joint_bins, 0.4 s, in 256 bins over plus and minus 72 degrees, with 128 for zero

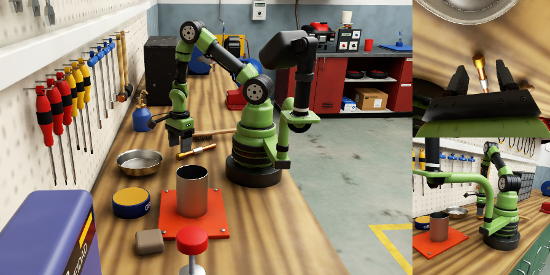R joints 29 49 122 -2 10 112, 232 -127 952, 0 0 -100, 59 -81 0, 56. Camera 221 1022 1439, -6 -93 -37, -100 6 1

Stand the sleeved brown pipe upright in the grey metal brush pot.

127 140 126 132 117 131 152
